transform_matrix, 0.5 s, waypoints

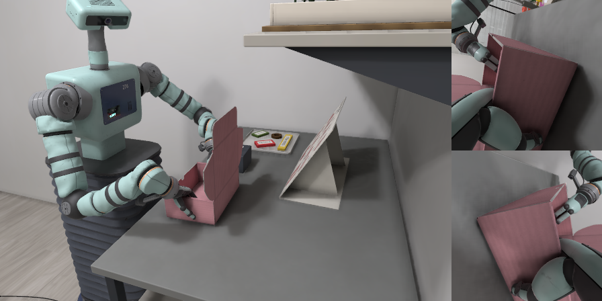R 474 -197 29, 51 -1 -86, -3 100 -3, 4, tips 13 29 104, 17 45 105, 4 45 105. L 468 37 28, 51 3 -86, -5 100 0, 4, tips 13 -28 104, 19 -45 105, 4 -45 105. Base. Camera 881 -917 578, -35 85 -39, 93 37 -3
right matrix: -0.862 -0.027 0.507 0.474 -0.037 0.999 -0.010 -0.197 -0.506 -0.028 -0.862 0.029; gripper: 0.004; thumb: 0.013 0.029 0.104; index: 0.017 0.045 0.105; middle: 0.004 0.045 0.105
left matrix: -0.857 -0.048 0.513 0.468 -0.040 0.999 0.026 0.037 -0.514 0.002 -0.858 0.028; gripper: 0.004; thumb: 0.013 -0.028 0.104; index: 0.019 -0.045 0.105; middle: 0.004 -0.045 0.105
base: 0.000 0.000 0.000

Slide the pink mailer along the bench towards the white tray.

right matrix: -0.862 -0.031 0.506 0.474 -0.038 0.999 -0.003 -0.197 -0.505 -0.021 -0.863 0.023; gripper: 0.000; thumb: 0.013 0.028 0.105
left matrix: -0.856 -0.045 0.515 0.467 -0.040 0.999 0.021 0.037 -0.515 -0.002 -0.857 0.023; gripper: 0.000; thumb: 0.013 -0.027 0.104; index: 0.019 -0.043 0.105; middle: 0.004 -0.044 0.105
